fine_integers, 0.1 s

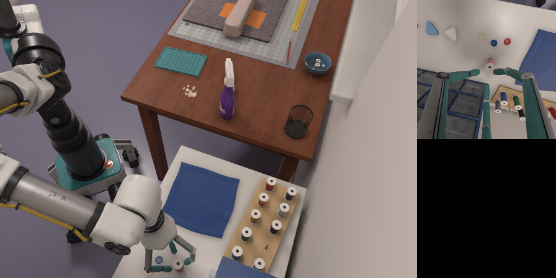R 228 -729 106, 10 -23 -97, 91 42 -1, 37, tips 0 -25 199, 22 13 199, -22 13 200. Base. Camera 221 -937 971, 23 50 -84, 91 -41 1
22788,-72949,10556,15721,24595,-2114,3747,0,-2479,19911,2184,1299,19943,-2173,1276,19964,0,0,0

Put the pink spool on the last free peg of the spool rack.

22778,-72895,9898,15714,24598,-2116,3839,0,-2684,19911,2340,1348,19940,-2313,1317,19963,6,-18,0
